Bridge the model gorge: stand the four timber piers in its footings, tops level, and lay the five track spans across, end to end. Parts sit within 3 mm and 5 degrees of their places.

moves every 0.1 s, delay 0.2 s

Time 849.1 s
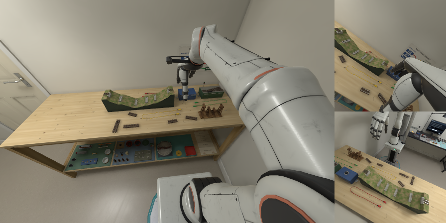C546 R521592383500600500490500599136t521485675i530648677m506649678r482650673l460647646e536535248

hold
Ri499500500m500498500
Ri497500500m500473498r500485502l500497502
Ri494500500m501437479r501441491l502469509
Ri493500499m502424446r502417458l509424494
Rm503448440r503433425l510416454
Rm502480459r502471437l506449436
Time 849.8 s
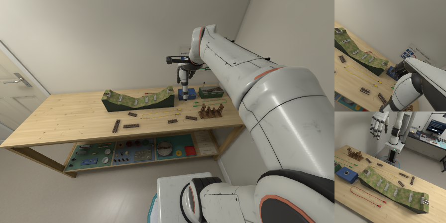C546 R521592383500600500490501599117t521484675i525648677m506597664r483604669l462624654e536535248

R500500500m501496485l501487453
Rm500499491r501500493l500501482
Rr501500497l500502494
Rl501501496 B504504500
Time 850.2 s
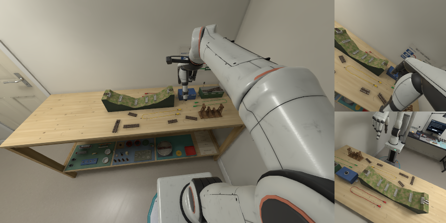C546 R520592383500600500490500599097t521484675i522643678m509562611r485557596l469554590e536535248

R501499499 B513512500
Rl501500498 B524523500
B532532500
B536536500
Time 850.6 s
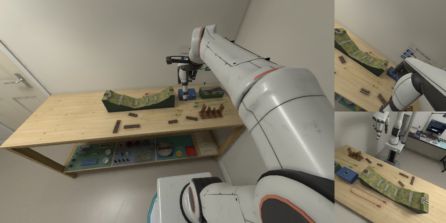C545 R520592384500600500490500599097t521484675i522643678m509562606r486557594l470555585e534535250

B535535500
B529529500
B519519500
hold
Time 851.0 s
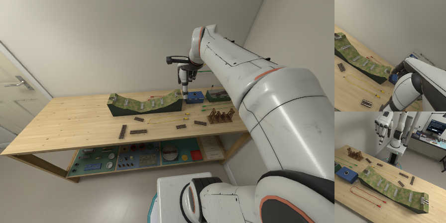C546 R521592383501600499490501599097t521484675i522643678m509562606r486557594l470555585e535535249

hold
R504499498i500501500 B500500500
R508504502500500500500t500506501i500496500
R517509504t500511501i500490500
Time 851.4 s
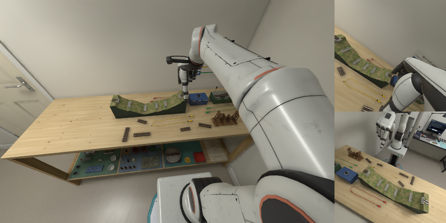C546 R521592383500600500490501599097t521484675i522643678m509562606r486557594l470555585e536535248

R530513505t500514501i500488500
R539516506t500513500i500489500
R543519507t500512500i500488500
R544521507t500512500i500489500
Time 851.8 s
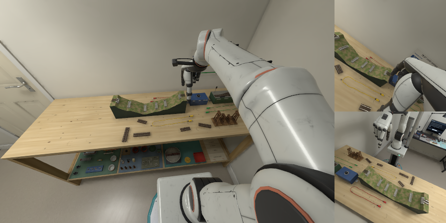C546 R530596385500600499489501599077t522498677i522631678m509562606r486557594l470555585e534534251

R543521507t500513500i500489500
R543520507501500499500t500511500i500489500
R543521507t500510500i500488500
R542522506t500510500i500495500
